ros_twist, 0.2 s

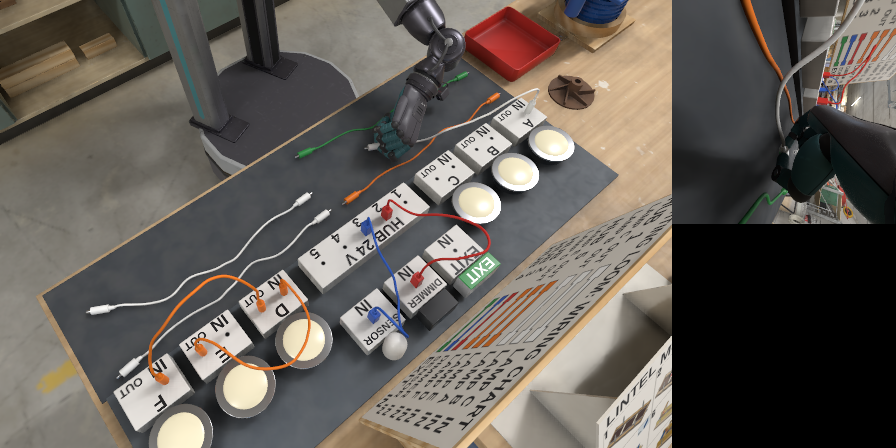R 544 -427 4, -64 -45 -62, 57 -82 0, 0, tips 17 36 104, 19 58 104, 7 32 70, -7 28 66, -17 29 61. Base. Camera 752 -1006 769, -22 44 -87, 88 47 1

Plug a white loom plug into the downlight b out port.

twist: {linear: {x: 0.002, y: -0.001, z: 0.027}, angular: {x: 0.00, y: 0.00, z: 0.00}}
gripper: {position: 0.000}
thumb: {thumb_x: 0.000, thumb_y: 0.000, thumb_z: 0.000}
index: {index_x: 0.000, index_y: 0.000, index_z: 0.000}
middle: {middle_x: 0.000, middle_y: 0.000, middle_z: 0.000}
ring: {ring_x: 0.000, ring_y: 0.000, ring_z: 0.000}
little: {little_x: 0.000, little_y: 0.000, little_z: 0.000}
cmd_vel: {linear: {x: 0.000, y: 0.000}, angular: {z: 0.00}}
